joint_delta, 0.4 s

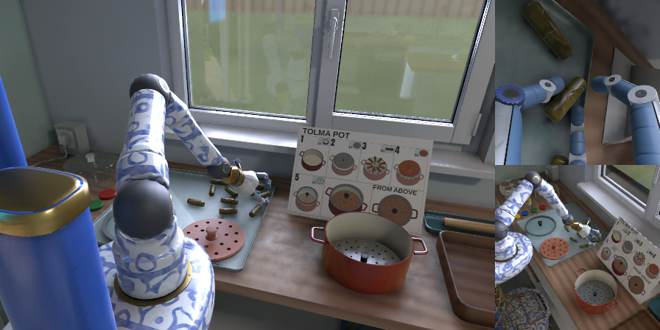R joints -30 61 -33 107 32 -19 82, 651 -82 27, 64 -42 -64, -21 -90 38, 37, tips 0 -26 146, 23 13 146, -23 13 146. Torso joints 556. Base. Camera -427 -357 702, 85 27 -45, 30 -95 1

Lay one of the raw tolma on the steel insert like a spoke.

R500500500500499500500492t500505499i496498499m504498499
